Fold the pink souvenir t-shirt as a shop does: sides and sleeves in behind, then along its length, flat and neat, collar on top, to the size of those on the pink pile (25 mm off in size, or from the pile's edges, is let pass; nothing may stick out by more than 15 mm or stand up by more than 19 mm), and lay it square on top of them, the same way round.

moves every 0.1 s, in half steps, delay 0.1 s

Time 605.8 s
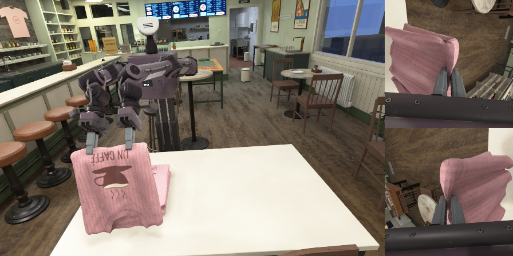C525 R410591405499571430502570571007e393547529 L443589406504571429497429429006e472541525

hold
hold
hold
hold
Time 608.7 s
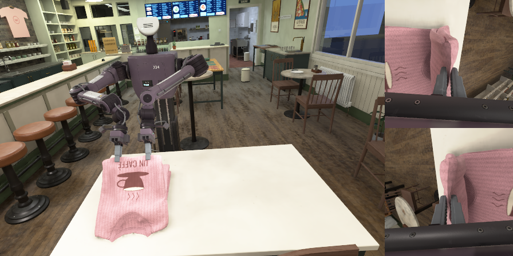C525 R409632456497576435498565576007e345573539 L443632457502577436503436424006e505542522

R499540561498500499500 L501540561e495522496
R501540561496500501500 L499540561496500501500e493526496
R501540561496500501500 L498542563e485526493
R499542561496500501500 L500540563496500499500
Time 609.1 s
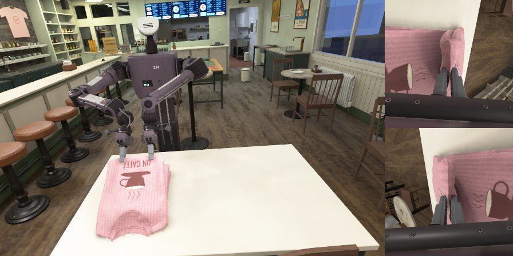C525 R409642469497574433498567574007e339577544 L443641470502575433502433425006e504547521

R499540561 L498540563496500499500
R499540561496500499500 L499540561496500501500
R499540561496500499500 L499540561496500501500
R499542561496500501500e492494504 L499542561
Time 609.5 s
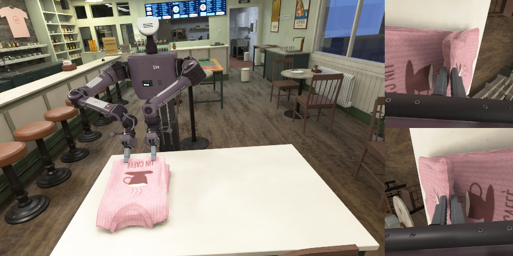C525 R408651482497572431498569572007e335580549 L443651483502573431503431427006e501554521

R501542559e499488496 L499542561498500499500e468542500
R501540559 L499540561498500499500e470542503
R500538557 L500538559e476542503
R499536554501502503500 L501536555502500501500
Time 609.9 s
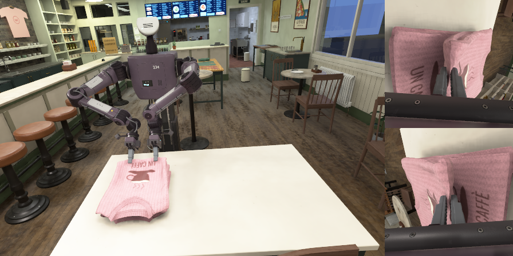C525 R408660495497571429498571571007e333579549 L442660496502571430502430429006e495563521

R500528544504506506500 L500528546505502504500
R501522536506506506500 L501522536505504504500
R500516525504504506500 L502514526506502502500
R501510517503504505500 L500508519504502501500
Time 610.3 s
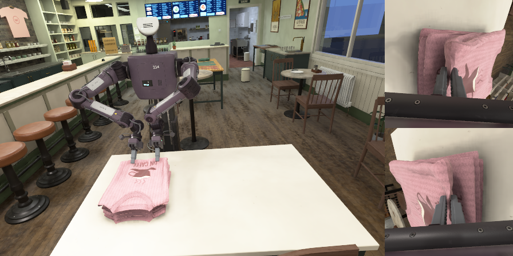C525 R408667504493573432498569573007e335583550 L442667506500573432502432427006e494569522

R501504511 L501502511
R500500506502500501500
hold
hold
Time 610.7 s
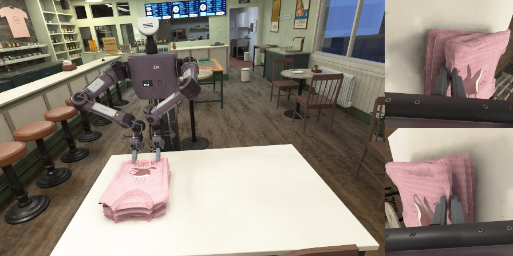C525 R407669506490573433498567574007e335586552 L442668508499574433502433426006e494570522

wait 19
R501498503500500500506 L501498503500500500507
R501500503 L501500503
hold
hold
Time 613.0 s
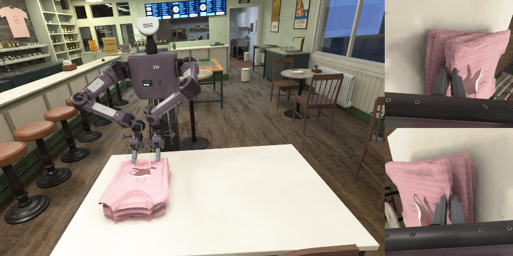C525 R407669507490574433498567574009e335586552 L442668508499574433502433426006e494570522

R502500501500500500509 L499500502499500502509
hold
R501500503500500500509 L501500503500500500508
R501500503
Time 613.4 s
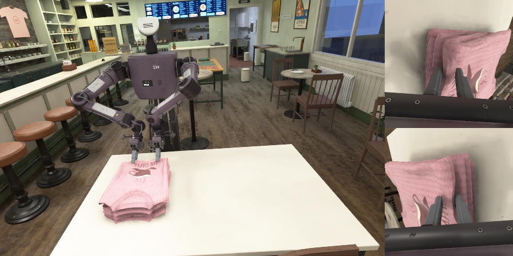C525 R408669506490574433498567574022e335586552 L442669508498574433502433426022e494570522

L501500503
R500500500
Re497506508
R501500503e493512515
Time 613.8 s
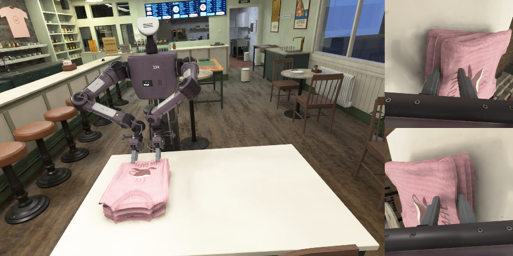C525 R408669506490574433498567574031e335586552 L442669508499574433502433426030e494570522

R501500504500500500503e494510511 L501500503500500500503
Re499504504
R501496504 L501496504
R502492507 L501490509
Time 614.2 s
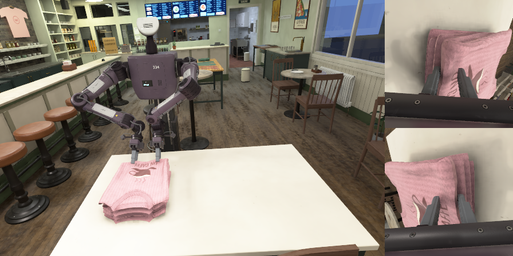C525 R407669507490574433498567574031e334588554 L442669508499574433502433426031e494570522

R504488514 L501488515e495500503
R504488520 L501488521
R503486524 L502484526
R504482527 L503480528
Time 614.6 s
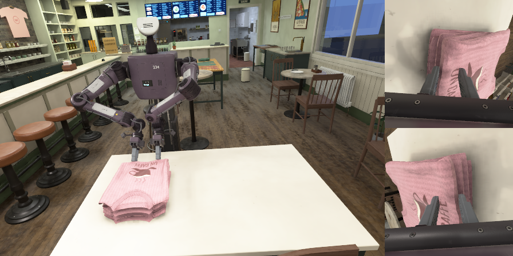C525 R408667510490574433498567574034e333588555 L442667511498574433502433426033e493571522

R505474529 L499472534e461482498
R506466534 L498462537e414432493
R504460533 L500456532e413414496
R502458526 L503456522503498499500e449424502
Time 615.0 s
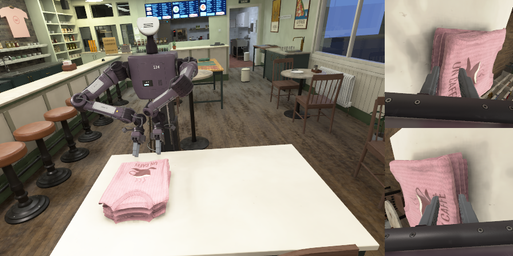C525 R409661516490574433498567574034e331589558 L442660518498574433502433426033e484566521

R504462512503500499500 L506462506507498498500e485430499
R503468497509498497500 L509472490509500499500e515436499
R501474484512498496500 L509478478511500499500e537442497
R492478474510498495500e516572604 L509480472511500499500e551452498
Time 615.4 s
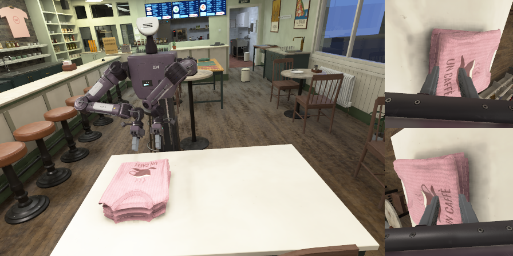C525 R409653517492577437498563578034e328598571 L443653518499578437502437422033e479550522

R489476469509498497500e537570599 L506480468511502499500e566472497
R485478461509498497500e571582597 L509482461511502499500e577482498
R483478455510500495500e609586584 L512484449513500500500e573478503
R483478450512500496500e637576558 L512482443513500500500
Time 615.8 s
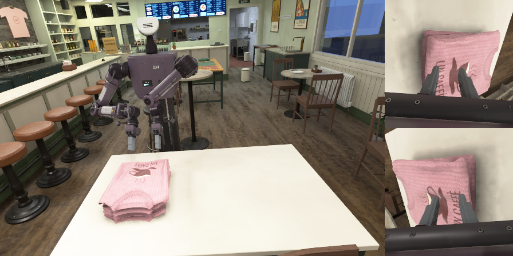C525 R406649510496583444499556583034e338616595 L444649509500583444501444417033e492543521

R485478449514498496500 L511480441513500500500
R490480448514498496500 L511482442513500500500
R495478450511500497500 L507482447513500500500
R497476453511500499500 L504480451513500500500
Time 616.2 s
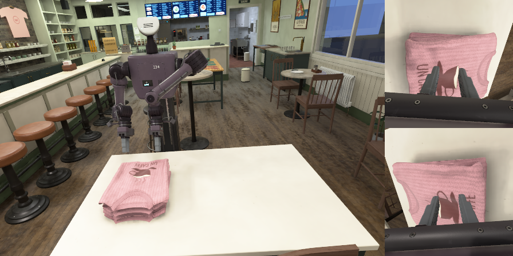C525 R403645499500588453500547588034e368629602 L447645496500588452501452412033e504538523

R498478455511500499500 L501478452513500500500
R500478456511500499500 L500480454513500500500e507490504
R500478456513500500500 L502482454513500500500e499492502
R499480458513500500500 L502482456513500500500e496494501
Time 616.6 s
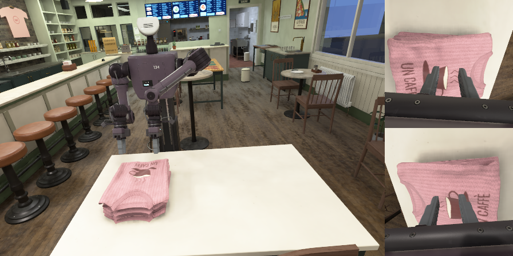C525 R402641488500592462500538592034e383629589 L447641485500592462501462408033e508536524

R501484458510500501500 L502482456511500499500
R502486463508500501500 L500484462511500499500
R502486467508500501500 L498486468508500501500
R502488473506500500500 L499488472506500500500
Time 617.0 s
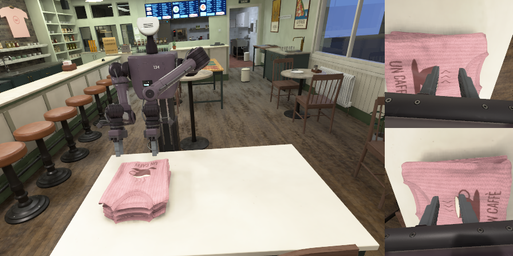C525 R402638479500595470500530595034e389625576 L447638475500595470501470405033e506535524

R502490480504500499500 L499490479506500500500
R502492486504502499500 L499492485
R501494490 L499496491502500501500
R500498494 L499496496
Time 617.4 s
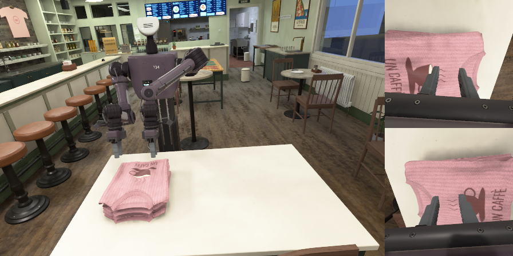C525 R403636474500597474500526597034e390622569 L447636470500596474501474404033e504535524

R500498500500500500500
R499498502
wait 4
R499500504
hold
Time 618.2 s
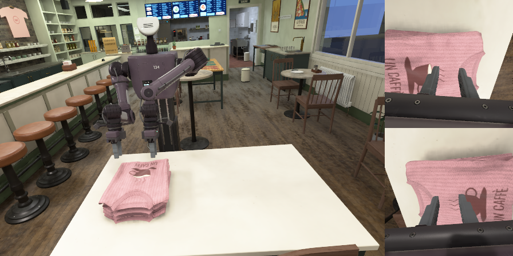C525 R403636473500597474500526597034e390621568 L447636470499597474501474403033e504535524

hold
hold
R497498501501498498500 L504498501501500503500
R496498501501498496500 L506498500
